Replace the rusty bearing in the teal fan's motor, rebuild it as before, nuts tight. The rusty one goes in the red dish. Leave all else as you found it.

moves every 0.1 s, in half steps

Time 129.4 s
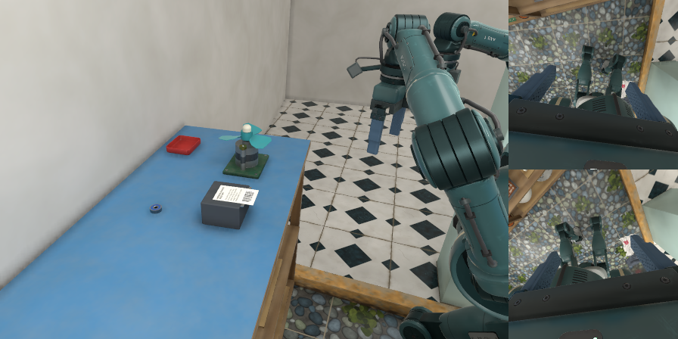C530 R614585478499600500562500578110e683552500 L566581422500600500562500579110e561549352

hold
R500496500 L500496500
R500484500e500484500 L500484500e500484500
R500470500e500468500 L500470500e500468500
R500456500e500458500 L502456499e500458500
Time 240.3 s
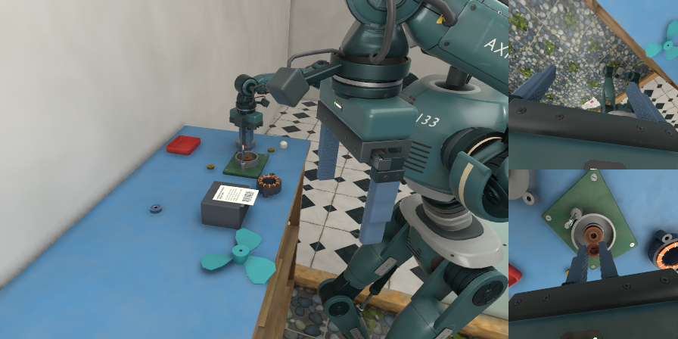C530 R490636537499600500580500440018e558584570 L525559332500600500480500598110e592536327

R448400455
R424428435
R411466423
R412518424501500502500
R424562435
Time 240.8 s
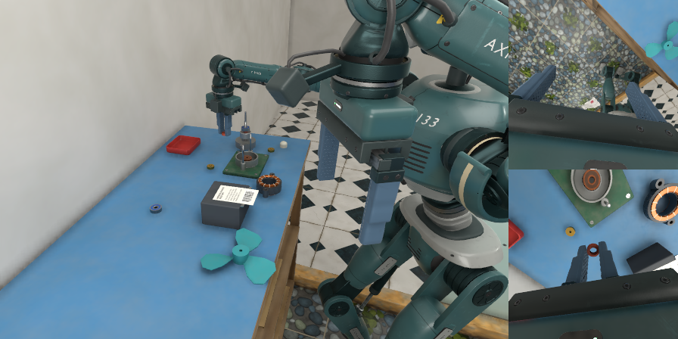C530 R474621522501600499580499440018e537585554 L525559332500600500480500598110e592536327

R444600453
R463622471
R479628484
R491620492
R497590497
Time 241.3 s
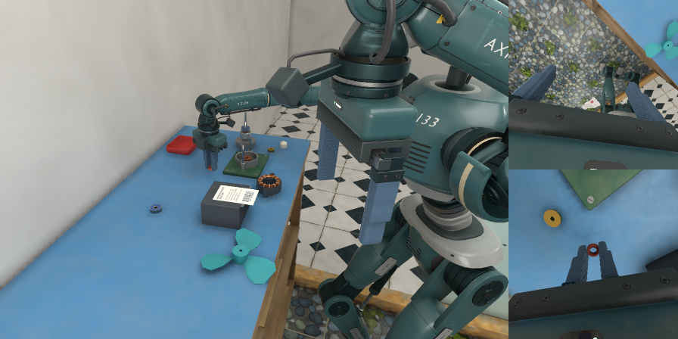C530 R463651512500600500580500440018e530595545 L525559332500600500480500598110e592536327

R498556501
R500526500
hold
hold
R501502502500500500514
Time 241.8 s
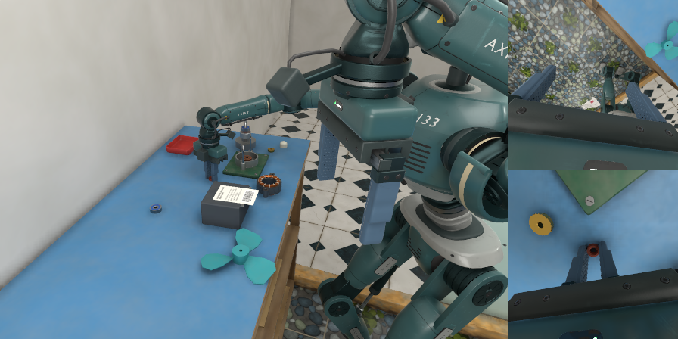C530 R462658512499600500580500440018e530598545 L525559332500600500480500598110e592536327

hold
hold
hold
R500496500
R500484500
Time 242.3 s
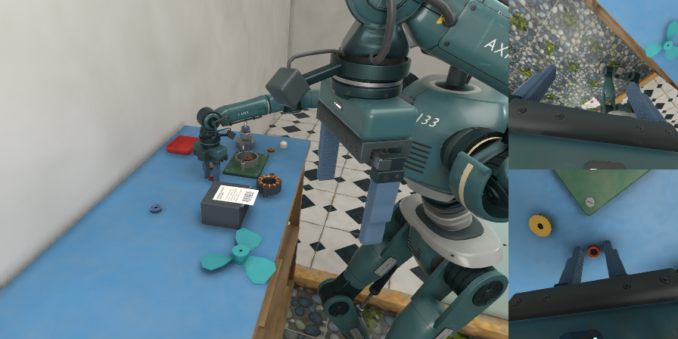C530 R463658512500600500580500440032e531598545 L525559332500600500480500598110e592536327

R500464500
R501432502
R504404505500500500506
R513386513
R524382519502500499507
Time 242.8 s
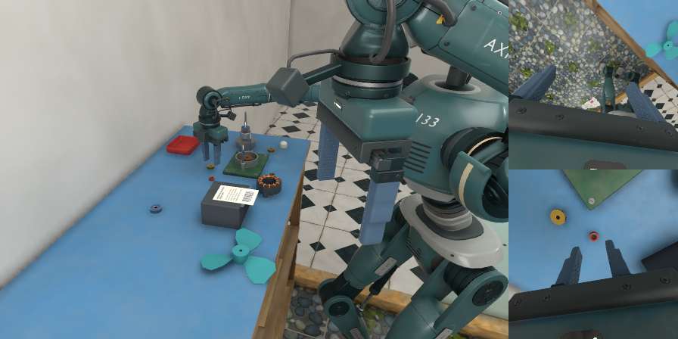C530 R464639514499600500580501440038e531591548 L525559332500600500480500598110e592536327

R541390534
R556408550
R576448567499500498500
R588488576
R585536573
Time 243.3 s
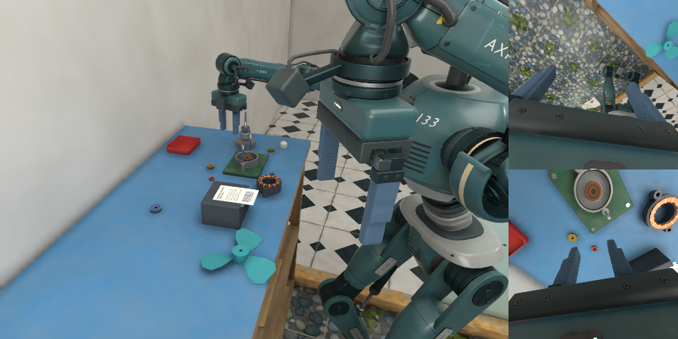C530 R480620528499600500580500440043e545584562 L525559332500600500480500598110e592536327

R571570561
R550594542
R530598524
R513578510
R504550505
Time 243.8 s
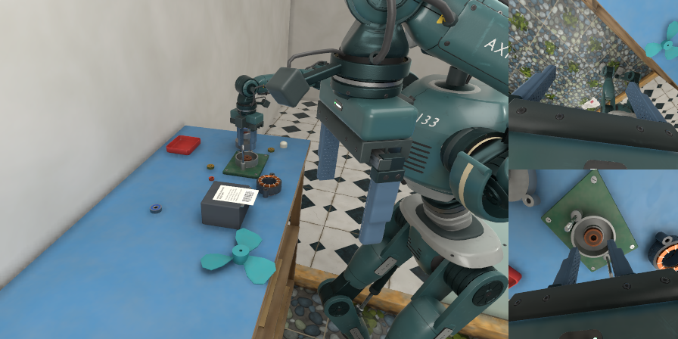C530 R492641538500600500580500440043e560585570 L525559332500600500480500598110e592536327

R500524500
R500508500
hold
hold
R500514500
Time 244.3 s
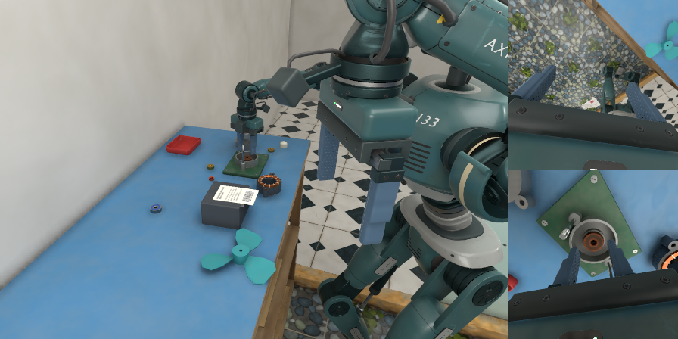C530 R492645538500600500580500440043e560586570 L525559332500600500480500598110e592536327

R500528500
R500536500
R500534500
R500520500
hold
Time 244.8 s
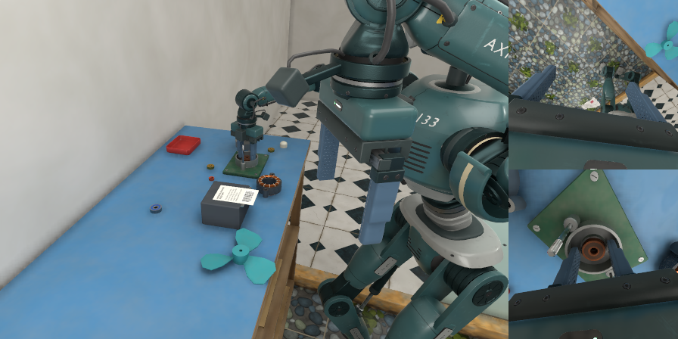C530 R492652538500600500580500440043e559587570 L525559332500600500480500598110e592536327

R500500500
R500500500500500500460
R500500500500500500460
R500502500500500500462
hold
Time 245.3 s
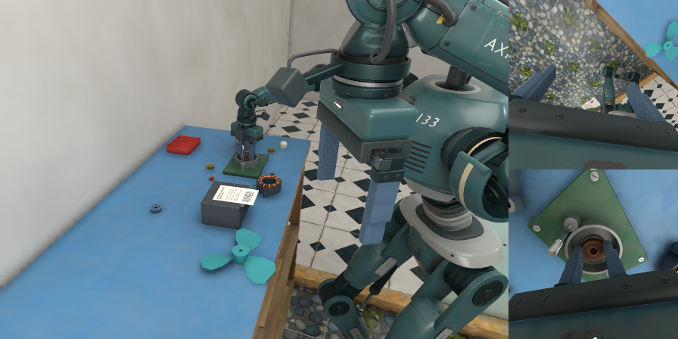C530 R492652538500600500580500440031e559587570 L525559332500600500480500598110e592536327

hold
hold
R500484500500500500507
R500462500
R498428501501502502500
R499400508501504502500
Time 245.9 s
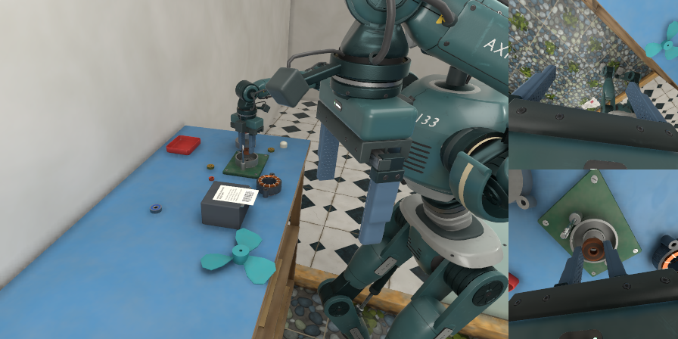C530 R492641539499600501580501440032e560586570 L525559332500600500480500598110e592536327

R497384525500508503500
R496388542501510504500
R493422568503510503500
R493462583503508503500
R493496570503506503500
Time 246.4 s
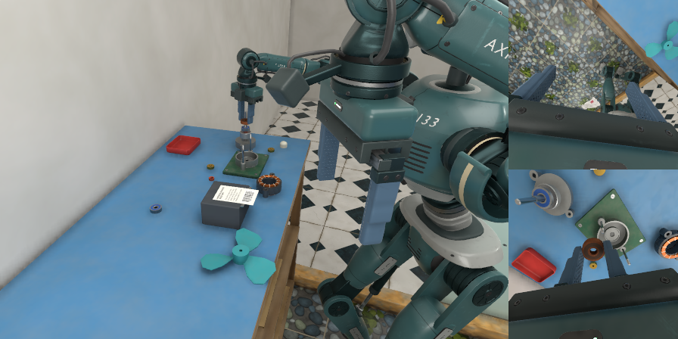C530 R490621554496600501575504434032e563582572 L525559332500600500480500598110e592536327

R495514545503506503500
R498514520
hold
R500502500
hold
